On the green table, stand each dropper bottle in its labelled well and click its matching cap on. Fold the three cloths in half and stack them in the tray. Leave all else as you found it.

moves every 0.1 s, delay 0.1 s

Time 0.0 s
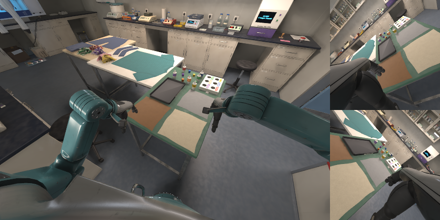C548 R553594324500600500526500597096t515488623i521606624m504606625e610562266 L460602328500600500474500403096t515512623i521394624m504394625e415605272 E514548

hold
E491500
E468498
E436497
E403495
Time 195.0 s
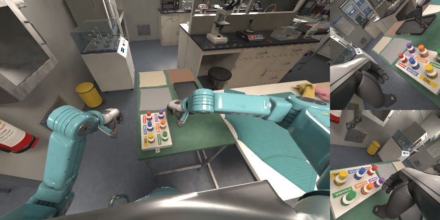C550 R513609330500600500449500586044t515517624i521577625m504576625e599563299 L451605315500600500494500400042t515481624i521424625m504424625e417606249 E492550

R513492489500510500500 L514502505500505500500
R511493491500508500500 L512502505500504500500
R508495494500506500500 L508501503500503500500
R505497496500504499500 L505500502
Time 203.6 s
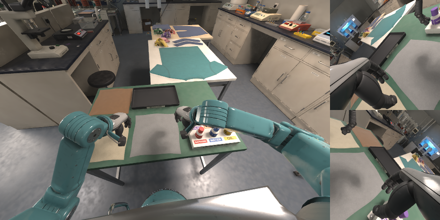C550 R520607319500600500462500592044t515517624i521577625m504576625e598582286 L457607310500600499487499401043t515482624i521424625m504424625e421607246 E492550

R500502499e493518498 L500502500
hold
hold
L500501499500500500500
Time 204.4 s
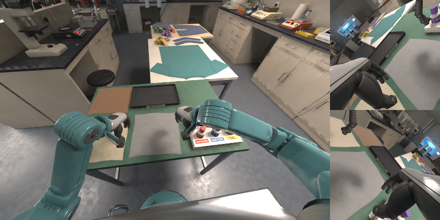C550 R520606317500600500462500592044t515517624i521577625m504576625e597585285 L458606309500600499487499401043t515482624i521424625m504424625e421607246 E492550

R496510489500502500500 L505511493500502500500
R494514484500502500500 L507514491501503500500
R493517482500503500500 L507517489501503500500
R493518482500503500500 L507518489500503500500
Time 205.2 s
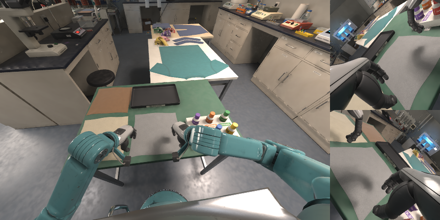C550 R515619305500600500468500595044t515517624i521577625m504576625e593594277 L463620302500600500480500402043t515482624i521424625m504424625e419610231 E492550

R499524496 L502524497
R500523498 L501523499
R500517499 L500517500
R500511500e502500499 L500510500
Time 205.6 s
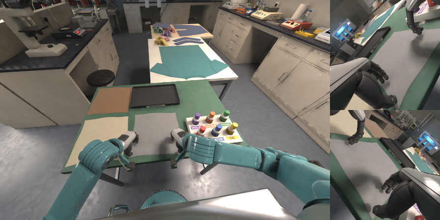C550 R514628304500600500468500595044t515517624i521577625m504576625e594596273 L463628301500600500480500402043t515482624i521424625m504424625e418610225 E492550

L500505500
hold
hold
hold
R500501500 L500501500
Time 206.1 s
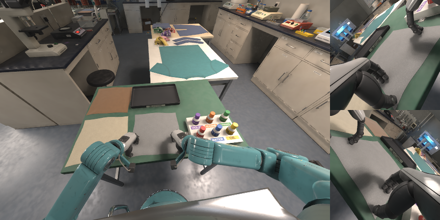C550 R514629304500600500468500595044t515517624i521577625m504576625e595595273 L463629301500600500480500402043t515482624i521424625m504424625e417610224 E492550

R500502500 L500502500
R500503500 L500503500
R500504500 L500504500
hold
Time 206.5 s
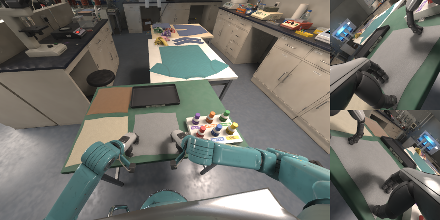C550 R514630304500600500468500595044t515517624i521576625m504576625e595596273 L463630301500600501480501402043t515483624i521424625m504424625e417610224 E492550

Li500499500
Rm500501501
R500503500
L500503500
hold
L500502500
Rt500501500 Li500498500
hold
Lt501501501
hold
Rt500504500i500497500m500497500 Lt501497500i500503500m500503500
Rt500505500i500495500m500495500 L500503500t500495500i500505500m500505500
Lt500494500
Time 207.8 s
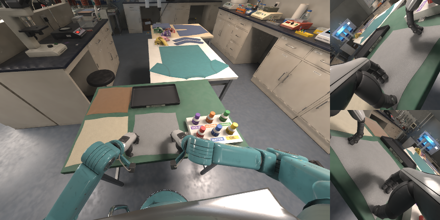C550 R514630304500600500468500595044t515517625i521575625m504575625e595596273 L463630301500600500480500402043t515482625i521424625m504425625e417610224 E492550

Rt500502500i500495500m500495500 Li500505500m500505500
R500503500t500501500i500495500m500495500 Lt500499500i500505500m500505500
Ri500495500m500499500 Li500505500m500505500
Ri500495500 L500502500i500505500m500506500
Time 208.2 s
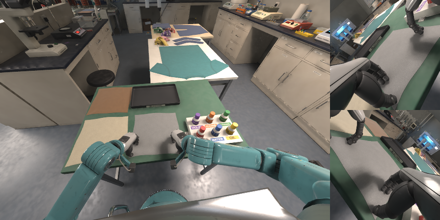C550 R514630304499600500468500595039t515517625i521569625m504573626e594596273 L463630301500600500480500402038t515482625i521431625m504428626e417610225 E492550

Ri500495500 Li500505500
Ri500495500 L499503499i500505500m500501499
Ri500495500 L499503499500500500500i500505500
Ri500495500 Li500505500
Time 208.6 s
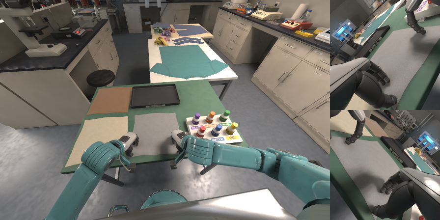C550 R514630304500600500468500595037t515517625i521563625m504573625e594596273 L463630301500600501480501402034t515482625i521437625m504430625e417610224 E492550

Ri500495500 Li500505500
Ri500494500 L500503500i500505500
Ri500494500 Li500506500
Li500507499
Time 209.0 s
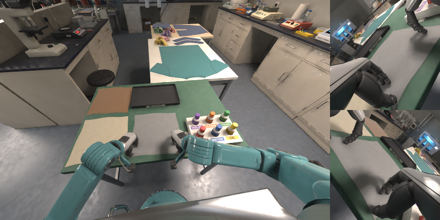C550 R514629305499600500468500595034t515517625i521559626m504573625e594596273 L463630301500600501480501402032t515482625i521440626m504430625e417610224 E492550

Rt501513498i499491497m500496499 Lt501490499i500506498m500501500
Rt502523495i499486494m500492498 Lt502480496i499512495m500505499
Rt502529492i499481491m501490497 Lt503471493i499517493m500508498
Rt502523493m501491498 Lt503471492i499514494m500508498
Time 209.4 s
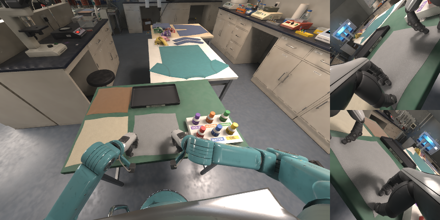C550 R514630304499600500468500595012t516531622i521548623m504568624e595596273 L463630301500600500480500402017t515473624i521450623m504433624e417610224 E492550

R500502500i498489496 Lt502480493i499509496m500507498
R500503500t501516495m500496499 L499502500i499509497m500505499
Rt501517494i496488495m500496499 L499502500t502486495i499511496m500504499
R501503500t503517494i497486494m500496500 Lt502486495i499512495m500504500
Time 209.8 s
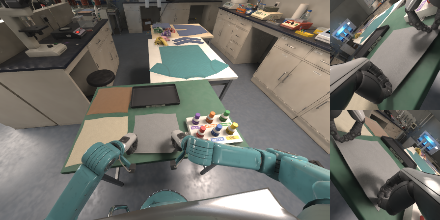C550 R514630304499600500468500595003t515536622i522547624m505560622e595596273 L463630301500600501480501402000t515461621i522453623m504441622e417610224 E492550

Rt503518493i498484493m500496500 L501503500t502484494i497513494m500504499
Ri500483492m500497500 Lt503483494i498514494m500504500
Rt504519493i498483491m500497499 Li499515494m500503500
R501503500500500499500i498486493m500497500 Lt504482493m500503500
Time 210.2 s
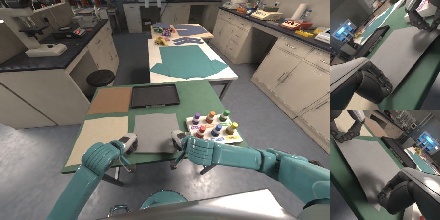C550 R514630304499600500468500595000t512542620i520544623m505556622e595596273 L463630301500600501480501402000t513460622i521455623m504446622e417610224 E492550

Lt505480493i497514493m500504500
Rm500498500 L500503500t505480492
Rt506515494m500497499
R500503499m500497499 Lt506479492m500502499
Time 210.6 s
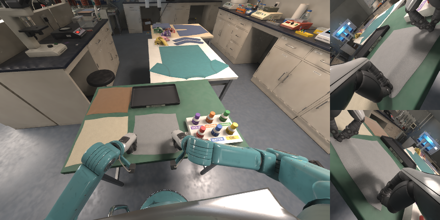C550 R514630305500600501468499595000t511544620i521543623m505554622e595596273 L463630301500600501480501402000t512459622i521457623m504449622e417610224 E492550

hold
Rm500497499 Lm500502499
L499502501m500503499
R500504499
hold
Rm500497499
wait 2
R500501498 L500499501
R500497498 L500496502
R500491499499500500500 L500490502
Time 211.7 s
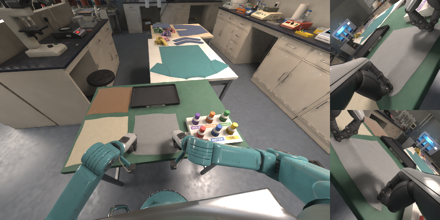C550 R515630304500600500468500595000t511545620i521542623m504554623e594596273 L463630301500600500480500402000t511456622i521457623m504448623e417610224 E492550

R500486501 L500485502m501504498
R499484503 L500483503t506482492
R499484504501500500500 L500484505501500500500
R499490503 L500491504
